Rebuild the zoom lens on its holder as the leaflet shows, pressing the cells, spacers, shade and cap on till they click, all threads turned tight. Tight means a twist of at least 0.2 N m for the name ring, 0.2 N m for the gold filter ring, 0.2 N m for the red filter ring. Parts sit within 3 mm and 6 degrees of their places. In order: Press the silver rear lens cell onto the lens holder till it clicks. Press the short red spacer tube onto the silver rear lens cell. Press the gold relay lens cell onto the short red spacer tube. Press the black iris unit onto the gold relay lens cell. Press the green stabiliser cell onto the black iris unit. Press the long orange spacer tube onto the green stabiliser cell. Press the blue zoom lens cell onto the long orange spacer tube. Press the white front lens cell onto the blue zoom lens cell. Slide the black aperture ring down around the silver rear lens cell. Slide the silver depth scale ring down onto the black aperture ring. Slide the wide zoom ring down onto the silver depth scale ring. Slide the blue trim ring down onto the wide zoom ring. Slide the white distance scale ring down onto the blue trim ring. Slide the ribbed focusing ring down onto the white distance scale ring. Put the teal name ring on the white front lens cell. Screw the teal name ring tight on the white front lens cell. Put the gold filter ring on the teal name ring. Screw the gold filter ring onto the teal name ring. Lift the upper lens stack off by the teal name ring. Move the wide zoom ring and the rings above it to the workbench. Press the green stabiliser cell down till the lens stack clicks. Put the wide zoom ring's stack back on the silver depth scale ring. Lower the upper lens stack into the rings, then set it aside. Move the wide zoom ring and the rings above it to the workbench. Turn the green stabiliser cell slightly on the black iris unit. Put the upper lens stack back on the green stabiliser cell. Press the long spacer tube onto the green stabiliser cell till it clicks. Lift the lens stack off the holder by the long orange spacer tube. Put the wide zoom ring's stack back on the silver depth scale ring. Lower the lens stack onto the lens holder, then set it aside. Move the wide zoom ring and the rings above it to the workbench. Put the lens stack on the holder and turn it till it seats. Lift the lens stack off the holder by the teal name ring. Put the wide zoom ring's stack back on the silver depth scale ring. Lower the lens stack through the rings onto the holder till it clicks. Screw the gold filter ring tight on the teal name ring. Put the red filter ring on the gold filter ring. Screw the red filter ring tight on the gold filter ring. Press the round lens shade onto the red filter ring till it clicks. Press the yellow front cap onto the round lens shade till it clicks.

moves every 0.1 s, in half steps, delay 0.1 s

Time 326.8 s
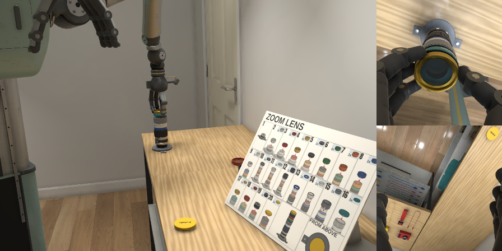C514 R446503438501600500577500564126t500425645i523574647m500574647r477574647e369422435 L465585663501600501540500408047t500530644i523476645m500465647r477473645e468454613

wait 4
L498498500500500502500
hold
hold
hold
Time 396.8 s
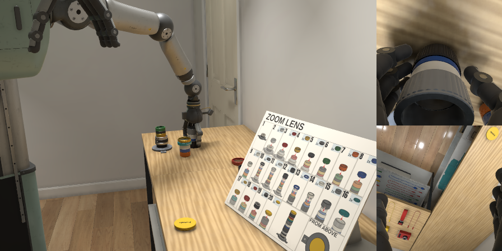C514 R446503438501600500577500564126t500425645i523574647m500574647r477574647e369423435 L500621666500600500539500408062t500540645i523460647m500460647r477460647e471497614

Lt500490500i500510500m500510500r500510500
L498498499t500495500i500511500m500499500r500511500
Lt500501500i500505500r500505500
Lt500499500i500501500m500501500r500501500
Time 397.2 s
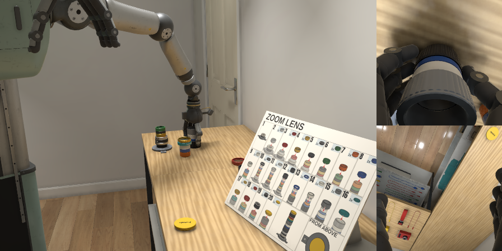C514 R446503438501600500577500564126t500425645i523574647m500574647r477574647e369423435 L500621666500600500539500408054t500535645i523469647m500463647r477469647e471497614

Lt500492498i500502499m500506499r500502499
Lt500484496i500506498m500510498r500506498
Lt500480495i500508498m500511498r500508498
Lr500508498
Lm500512498r500509498
Li500507498
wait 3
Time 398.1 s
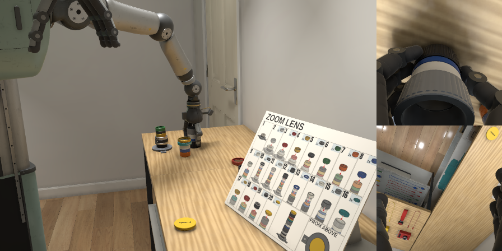C514 R446503438501600500577500564126t500425645i523574647m500574647r477574647e369423435 L500621666500600500539500408052t500533645i523472646m500463647r477470646e471497614

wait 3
L498474499
L498452499
L498436500
L496428499
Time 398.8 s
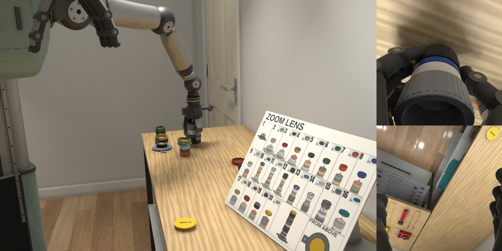C514 R446503438500600500577500564126t500425645i523574647m500574647r477574647e369423435 L500614666500600500539500408052t500533645i523472646m500463647r477470646e473492613

L498422499
L498424499
L494424499e504440491
L486428501e499442494
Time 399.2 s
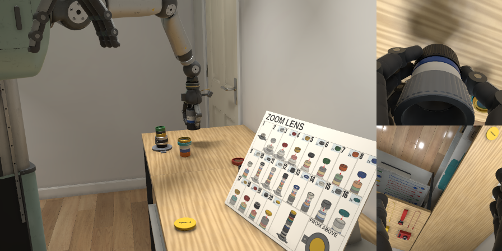C514 R446503438500600500577500564126t500425645i523574647m500574647r477574647e369423435 L500600666500600500539500408052t500533645i523472646m500463647r477470646e476477611

L464450496
L439472494
L427488495
L427494495
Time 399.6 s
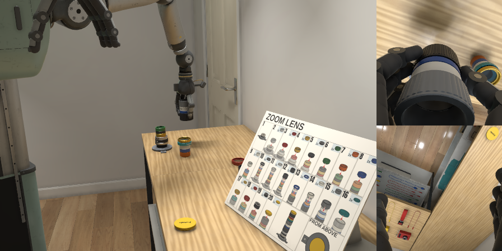C514 R446503438500600500577500564126t500425645i523574647m500574647r477574647e369423435 L491589665500600500539501408052t500533645i523472646m500463647r477470646e476466609

L426496493
L426496493
L433498493
L439498496498498500500
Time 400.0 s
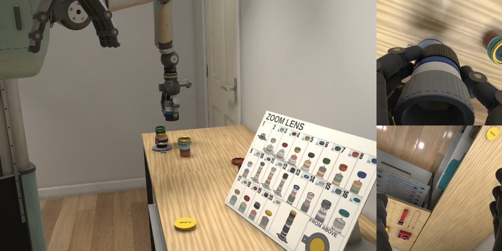C514 R446503438500600500577500564126t500425645i523574647m500574647r477574647e369423435 L475589664500600500539501408052t500533645i523472646m500463647r477470646e476464608

L448498496
L460500495
L471508499
L479514499
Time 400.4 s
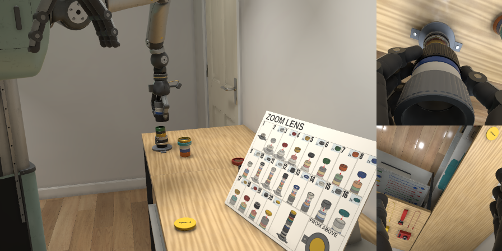C514 R446502438501600500577500564126t500425645i523574647m500574647r477574647e369423435 L465590663499600500540500408052t500533645i523472646m500463647r477470646e476465609

L489516498
L496514499
L498508500
hold
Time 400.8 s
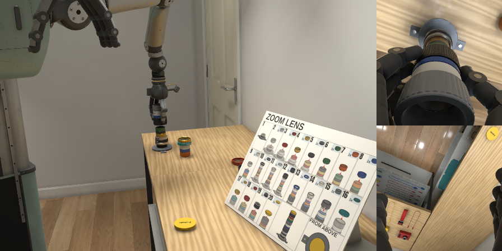C514 R446503438500600500577500564126t500425645i523574647m500574647r477574647e369423435 L464593663499600500540500408052t500533645i523472646m500463647r477470646e476468610

hold
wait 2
L496502501
L496508501
L496508499
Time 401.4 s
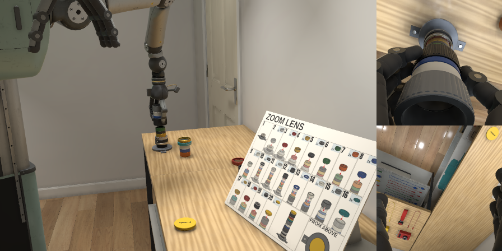C514 R446503438501600500577500564126t500425645i523574647m500574647r477574647e369423435 L464593663499600500540500408052t500533645i523472646m500463647r477470646e475469610

L498506499
L498506500
L498506500
L496506501
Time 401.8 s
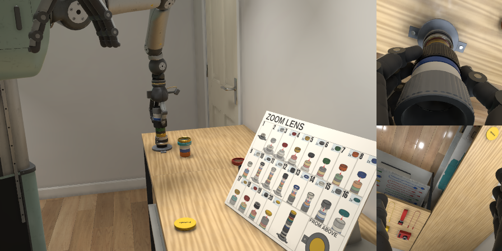C514 R446503438501600500577500564126t500425645i523574647m500574647r477574647e369423435 L464596663499600500540500408052t500533645i523472646m500463647r477470646e475470611

L496508499
L496506499
L498502500
hold
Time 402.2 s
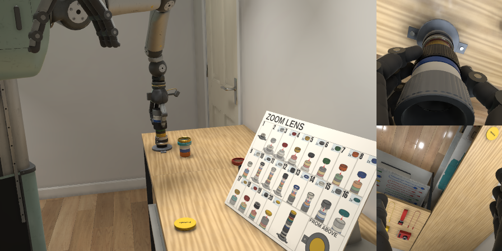C514 R446503438501600500577500564126t500425645i523574647m500574647r477574647e369423435 L464598663499600499540500408052t500533645i523472646m500463647r477470646e475472611

hold
L496498501
hold
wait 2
L498506500
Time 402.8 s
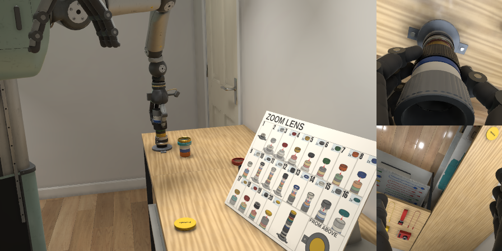C514 R446503438501600500577500564126t500425645i523574647m500574647r477574647e369423435 L464598663499600500540500408052t500533645i523472646m500463647r477470646e475472611

L498514499
L498518499
L496518501
L496516501
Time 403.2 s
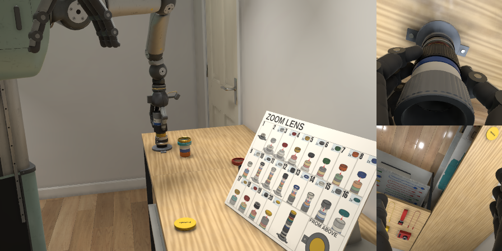C514 R446503438501600500577500564126t500425645i523574647m500574647r477574647e369423435 L464602663499600500540500408052t500533645i523472646m500463647r477470646e475474612

L498512500
L498510499502502500500
L498508499
L498506500
